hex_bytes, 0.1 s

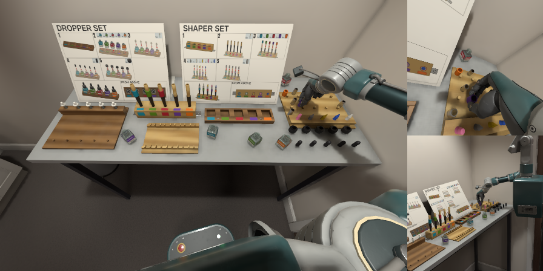R 406 476 483, 0 100 0, 43 0 90, 12, tips 15 30 124, 24 56 126, 7 57 125, -10 40 60, -21 40 54. Base. Camera 533, 0 83 55, 100 0 0

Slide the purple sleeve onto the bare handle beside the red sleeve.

8B27A375C8068057DDFFF80080080080080080080080080080180B7EA7FC80A7F0800800800
